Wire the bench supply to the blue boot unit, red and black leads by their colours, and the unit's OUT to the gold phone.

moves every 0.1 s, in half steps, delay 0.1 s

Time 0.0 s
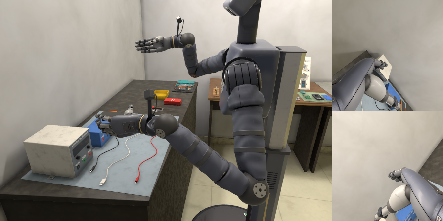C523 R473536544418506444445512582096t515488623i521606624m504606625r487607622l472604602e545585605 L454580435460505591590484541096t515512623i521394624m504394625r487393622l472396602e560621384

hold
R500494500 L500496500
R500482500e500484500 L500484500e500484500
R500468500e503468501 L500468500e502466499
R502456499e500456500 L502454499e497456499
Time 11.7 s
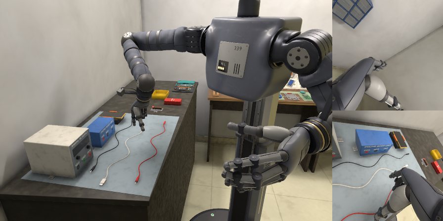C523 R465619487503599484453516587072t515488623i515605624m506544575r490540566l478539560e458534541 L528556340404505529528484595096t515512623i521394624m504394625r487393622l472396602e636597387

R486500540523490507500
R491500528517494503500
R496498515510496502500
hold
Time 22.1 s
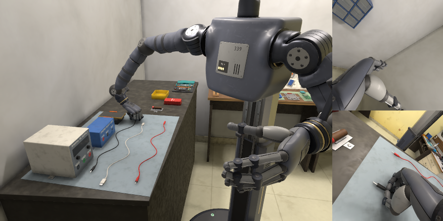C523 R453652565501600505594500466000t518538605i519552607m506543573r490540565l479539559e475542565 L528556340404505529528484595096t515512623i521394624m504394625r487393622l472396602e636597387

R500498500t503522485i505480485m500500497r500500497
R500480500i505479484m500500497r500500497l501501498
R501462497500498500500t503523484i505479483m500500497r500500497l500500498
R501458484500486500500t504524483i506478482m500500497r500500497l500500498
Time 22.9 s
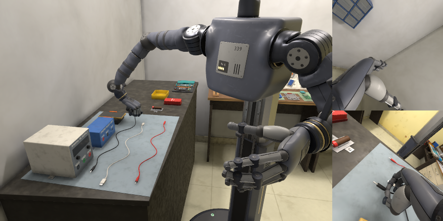C523 R453641556500600505599501489000t518538606i519551608m506544566r491540558l479540553e478536569 L528556340404505529528484595096t515512623i521394624m504394625r487393622l472396602e636597387

R501478427502442499500t502517489i504484488m500501497r499501498l500501498e481498483
R501482427500442500500t503520487i504482486e475500474
R501486427500442500500t503522485i505480484m500501499r500502499
R502494428500442500500t504524483i506478481
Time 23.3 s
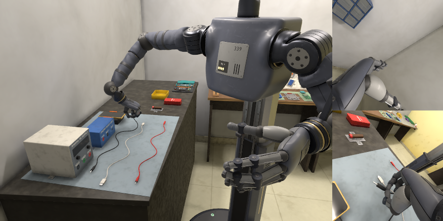C523 R453636540498600505594501534000t518538607i519551608m506544562r490541556l478542551e473537564 L528556340404505529528484595096t515512623i521394624m504394625r487393622l472396602e636597387

R501502427500442500500t504525482i506477480
R501508427500442500500
R501514427500442500500t503521485i505480484
R502520428502442499500t502518489i504483488m500501498r499501499l500501499e464520437
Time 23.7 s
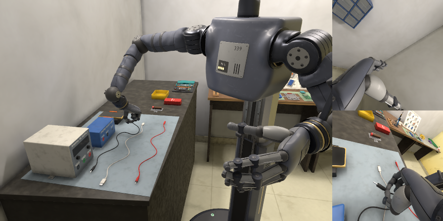C523 R453637526496600504574501567000t518538607i519551608m506545563r490543556l478542551e467539557 L528556340404505529528484595096t515512623i521394624m504394625r487393622l472396602e636597387

R503524430502444499500t502513492i503487491e464516433
R502524433500448500500i503488491m500501499
R501520442500454500500t502513492m500500501
R502514457500466500500
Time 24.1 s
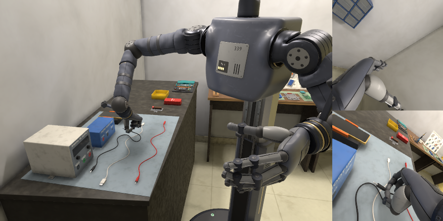C523 R453642508495600502535500594000t518538607i519551609m506546561r489543555l478543550e459545539 L528556340404505529528484595096t515512623i521394624m504394625r487393622l472396602e636597387

R502510475500478500500
R501506488498488501500
hold
R500500500500500500500
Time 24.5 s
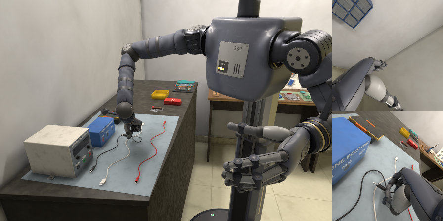C523 R454644503494600501520500598000t517538607i519551609m506545562r489543555l478543550e458546536 L528556340404505529528484595096t515512623i521394624m504394625r487393622l472396602e636597387

hold
R496500500
R478498504499502494500
R460498508497504488500
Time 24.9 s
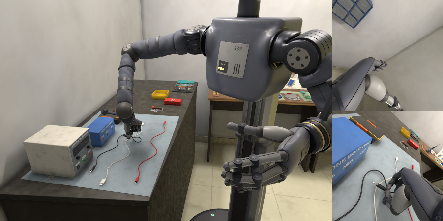C523 R452644504496600501521500598000t518538607i519551609m506545562r489543555l478543550e458546536 L528556340404505529528484595096t515512623i521394624m504394625r487393622l472396602e636597387

R448498511496506486500
R444498513498504486500
R453498509498502490500
R468498506
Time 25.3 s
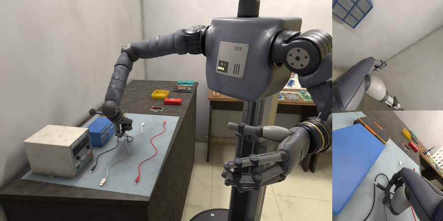C523 R441644506506600498524500597000t518538607i519551609m506545562r489543555l478543550e457545536 L528556340404505529528484595096t515512623i521394624m504394625r487393622l472396602e636597387

R476498505499500498500
R480500505
R480500505
R478500506
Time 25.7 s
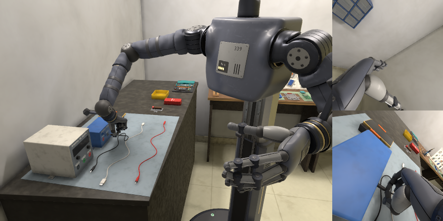C523 R436644507507600498524500597000t518538607i519551609m506545562r489543555l478543550e457545535 L528556340404505529528484595096t515512623i521394624m504394625r487393622l472396602e636597387

R478500504
R476500505t502514491i503486490r500500501l500499501
R474500506t503517489i504484488m500500501
R470500507t503519488i504482486
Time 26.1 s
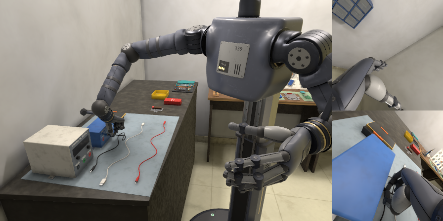C523 R433643508508600498524500597000t515538607i519552609m506545562r490543556l477542551e457546534 L529556340404504529528484595096t515512623i521394624m504394625r487393622l472396602e636597387

R472502506t505521486i505480484l501500500
Rt507523483i506478481
Rt507525481i506476478
hold
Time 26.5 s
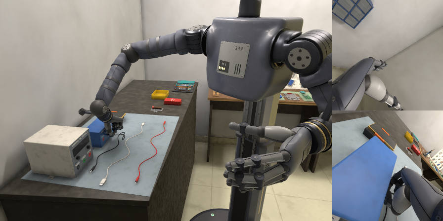C523 R432644508507600498524500597000t514539607i519552609m506545563r490543556l478542551e457546533 L529556340404505529528484595096t515512623i521394624m504394625r487393622l472396602e636597387

R486500502
R493500503
R501500502500500500500i506477479
R503500501t506518487i504483485m500500502r500499502l500499501
Rt504505495i501497494m500498507r500499504l501499502
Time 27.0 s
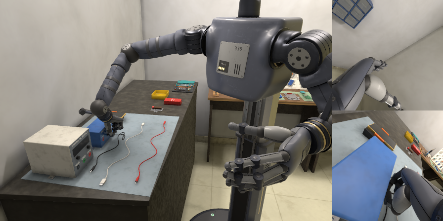C523 R432644508507600498524500597000t514539607i519552609m506545563r490543556l478542551e457545534 L528556340404505529528484595096t515512623i521394624m504394625r487393622l472396602e636597387

Rt503495500i499508498m500499507r501497507l501498507
Rt503493501i499510499m500499508r500498508l501499505
Rt503492502i499510501m500500505l500499503
Rt500496500i499505501m500499504r500500502l500500502
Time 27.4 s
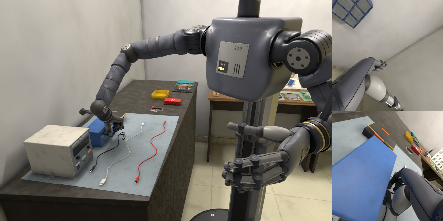C523 R432644508507600498524500597002t518534607i518560607m506544571r490540564l479540557e457546534 L528556340404505529528484595096t515512623i521394624m504394625r487393622l472396602e636597387

R500500500i500501500m500500502r500500501
R502496499i500499500r500500501
R506478495500498500500t500501500l500500501
R511464486500492500500
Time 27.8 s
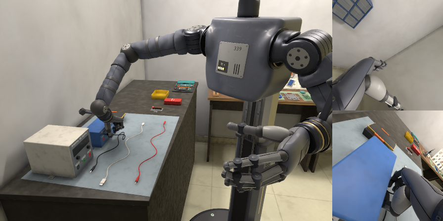C523 R432643508507600498524500597006t517532606i518562608m507543574r490540566l478540558e457545534 L528556340404505529528484595096t515512623i521394624m504394625r487393622l472396602e636597387

R512468459500476500500
R510478431499458503500
R507484415500446504500l501499501e485490454
R507488411500442504500e484490441
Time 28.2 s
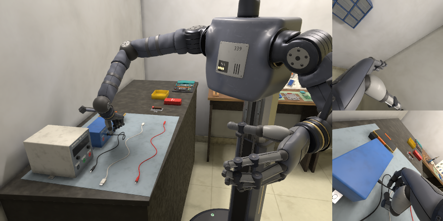C523 R434636497506600499501501600005t518533606i518562608m507544574r490540566l478540559e455542530 L528556340404505529528484595096t515512623i521394624m504394625r487393622l472396602e636597387

R508490408500442504500e487494444
R507492411498442505500e491498447
R508498413497442504500
R508502413497444504500
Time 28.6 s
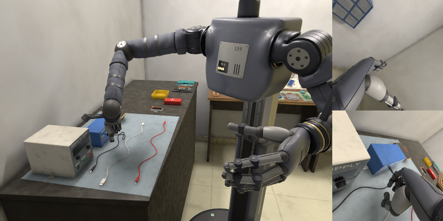C523 R436634477502600501457500590005t518533606i518562608m507544574r490540566l479539560e452541517 L528556340404505529528484595096t515512623i521394624m504394625r487393622l472396602e636597387

R508506413495444504500
R507510411495442504500
R507516411495442504500
R506518413495444503500
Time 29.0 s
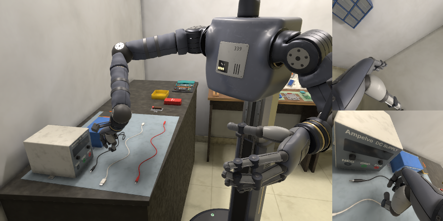C523 R437636457500600499423501563005t518533606i518562608m507544574r490540566l479539560e452542506 L528556340404505529528484595096t515512623i521394624m504394625r487393622l472396602e636597387

R506518422496448502500
R505516431496454502500
R505512449496466502500
R503508468496478502500
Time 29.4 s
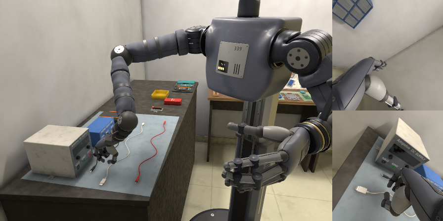C523 R438640441499600496405501530005t518533606i518562608m507544574r490540566l479539560e453544498 L528556340404505529528484595096t515512623i521394624m504394625r487393622l472396602e636597387

R501504484498490501500
R500500496
R500498500498500501500
hold
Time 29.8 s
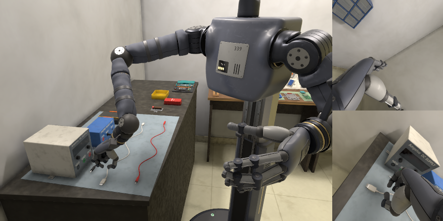C523 R438641438499600495403500524005t518533606i518562608m507544574r490540566l479539560e453544497 L528556340404505529528484595096t515512623i521394624m504394625r487393622l472396602e636597387

hold
R497516495
R497532488500498500500
R496538486
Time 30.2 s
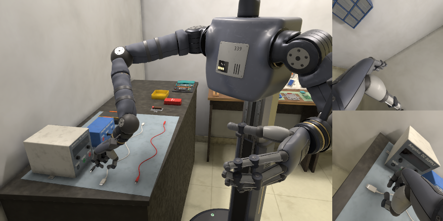C523 R438643437499600495403500523005t518533606i518562608m507544574r490540566l479539560e454546495 L528556340404505529528484595096t515512623i521394624m504394625r487393622l472396602e636597387

R498536490
R499532494
R499524498
R501512502
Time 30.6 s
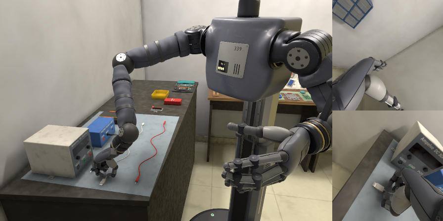C523 R437651435499600495403500523005t518533606i518562608m507544574r490540566l479539560e456551492 L528556340404505529528484595096t515512623i521394624m504394625r487393622l472396602e636597387

R501504502
hold
Rt500504500i500496500
Ri501495500
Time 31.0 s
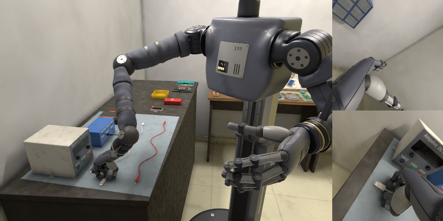C523 R438652435499600495403500523004t518533607i518561608m507544574r490540566l479539560e456551492 L528556340404505529528484595096t515512623i521394624m504394625r487393622l472396602e636597387

Rt500504500
Ri501495500
Ri500495500
Rt500501500i500495500
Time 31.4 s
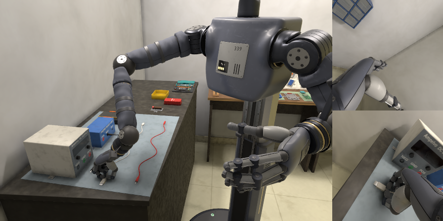C523 R438652435499600495403500523000t518537607i519555608m507544574r490540566l479539560e456551492 L528556340404505529528484595096t515512623i521394624m504394625r487393622l472396602e636597387

Rt500502500i500496500
Rt500499499i500498499
Rt500503498i501496498m500500499r500500499l500501499
Rt500504497i501495497m500500497r500500497l500500497
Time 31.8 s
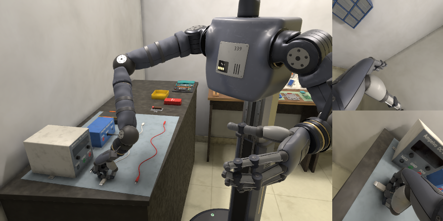C523 R437652435499600495403500523000t518537606i519553608m507544574r490540566l479539560e456551493 L528556340404505529528484595096t515512623i521394624m504394625r487393622l472396602e636597387

hold
Rm500500497r500500497l501500497
Rm500500497r500500497l501501498
Rm500500497l500501498
Rm500500497r500501498l500501498
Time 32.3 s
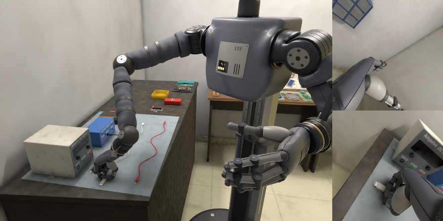C523 R438652435499600495403500523000t517537606i519552608m507544570r490540562l479540556e456551493 L528556340404505529528484595096t515512623i521394624m504394625r487393622l472396602e636597387

R500496500
R502480499501498502500
R502462504501500502500i501496498m500500501l500500501
R507456523500512500500t501505498i501495497m500500501e489468514
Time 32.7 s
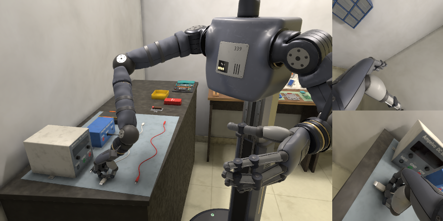C523 R438649435498600495402499522000t517537606i519552608m507544567r490541560l479540554e455549494 L528556340404505529528484595096t515512623i521394624m504394625r487393622l472396602e636597387

R513460547500526500500e490474525
R521466574500542500500t501506497i501494496m500500499r500501499l500500499
R529470595500552500500
R530472605500556500500t501508496i501493496m500500498
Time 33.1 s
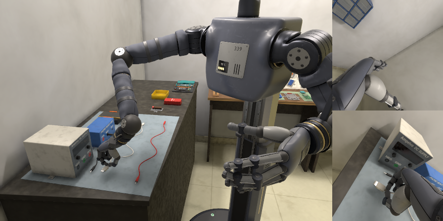C523 R441640447497600495411499545000t517538606i519552608m507544568r490541560l478540555e453544503 L528556340404505529528484595096t515512623i521394624m504394625r487393622l472396602e636597387

R530474607502558499500
R532482606502560499500t501509496i502492495m500501498r500501498l501501499
R532490606500560500500
R531500609500560500500t501510495i502490494m500501498l500501498
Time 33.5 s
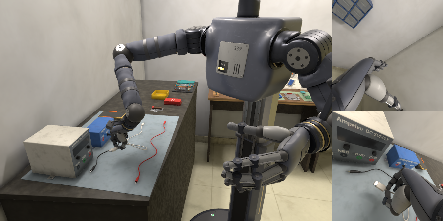C523 R448635471495600497438499579000t517538606i519552608m507544566r490542559l479541553e453544518 L528556340404505529528484595096t515512623i521394624m504394625r487393622l472396602e636597387

R530508607499560498500
R530518607501558497500t501511494i502489493m500500498r499500498
R530524605502558499500e520500570
R531528603500558500500e522498567
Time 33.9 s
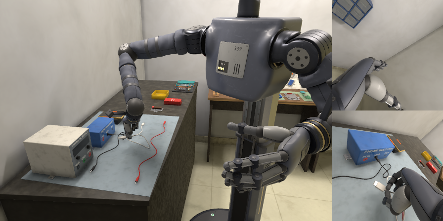C523 R454637491495600499474500596000t517538606i520552608m507545564r490542557l478541552e456545531 L528556340404505529528484595096t515512623i521394624m504394625r487393622l472396602e636597387

R526528598500554500500
R514522582500544500500
R500516562500532500500
R481508535502516499500
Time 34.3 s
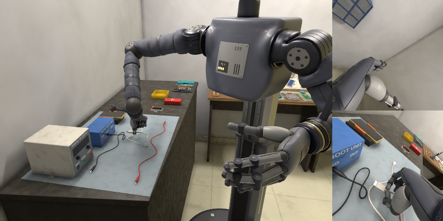C523 R459643514494600501517500599000t517538606i520552608m507545563r489542556l478541552e462544547 L528556340404505529528484595096t515512623i521394624m504394625r487393622l472396602e636597387

R472502515
R479500503500500500500
hold
hold
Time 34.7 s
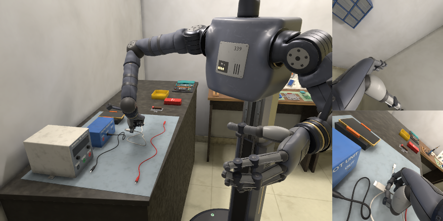C523 R455644518494600502521500598000t517538606i520552608m507545563r489542556l478541552e463544548 L528556340404505529528484595096t515512623i521394624m504394625r487393622l472396602e636597387

hold
hold
R479500503494500496500
R460500508490502493500
